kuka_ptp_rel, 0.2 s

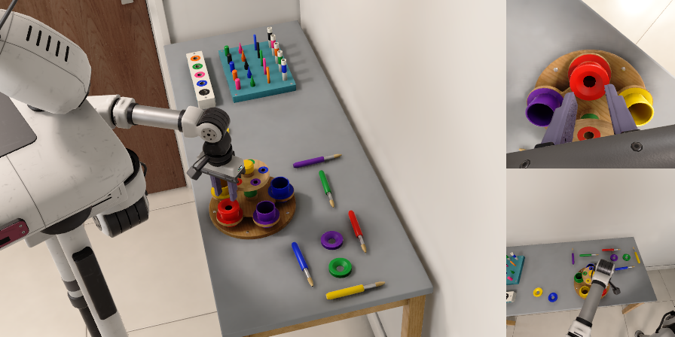R joints -90 91 92 140 91 88 104, 538 107 117, 1 0 -100, -44 90 0, 35. Torso joints 626. Base. Camera -9 -1046 1334, 36 65 -67, 83 -55 -10

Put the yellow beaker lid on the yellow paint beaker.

PTP_REL {A1 -1.90, A2 2.93, A3 -6.73, A4 -2.18, A5 -7.07, A6 2.28, A7 -8.57}
